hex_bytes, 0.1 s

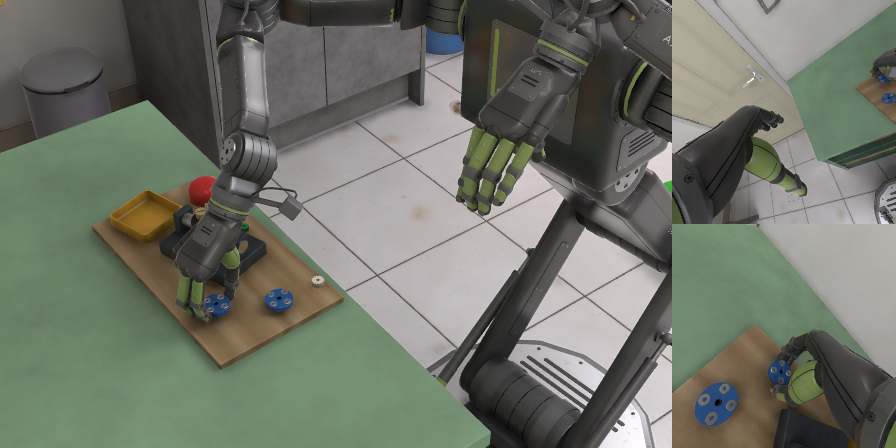R -209 992 1038, -1 100 1, -67 0 -74, 35, tips 15 21 124, 24 72 125, 6 71 125, -10 42 56, -22 42 51. L 167 663 892, 0 100 0, 76 0 65, 96, tips 15 12 123, 21 -106 124, 4 -106 125, -13 -107 122, -28 -104 102. Base. Camera 1847, -2 63 77, 100 3 0

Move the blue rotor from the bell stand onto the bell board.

7FF7FB805800800800C92800800800800800800800800800800800800800800800800800800800800800000800800800800800800800800800800800800800800800800800800
